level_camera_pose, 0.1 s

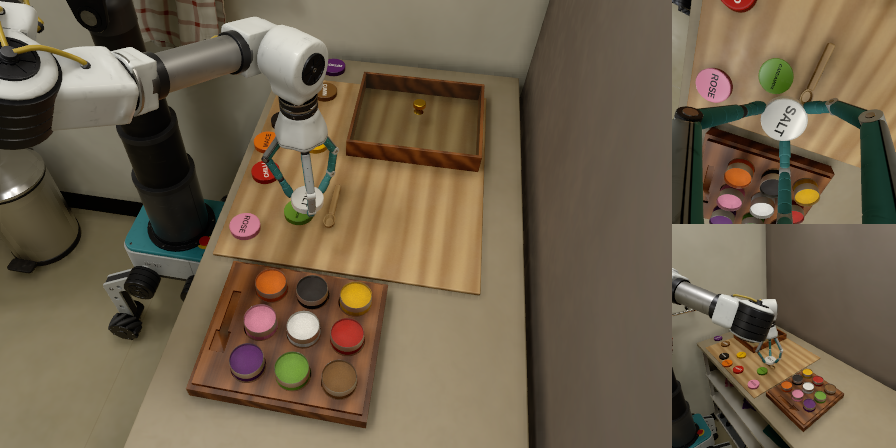R -58 770 691, 1 100 0, 95 -1 -32, 52, tips 0 -31 197, 27 18 198, -29 18 199. Base. Camera 870, 0 78 63, 100 1 0
R486692423501600500595499468052t500500500i500500500m500500500 B500500500

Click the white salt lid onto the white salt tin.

R486692406502600499593498464037t500546482i442465467m558462467
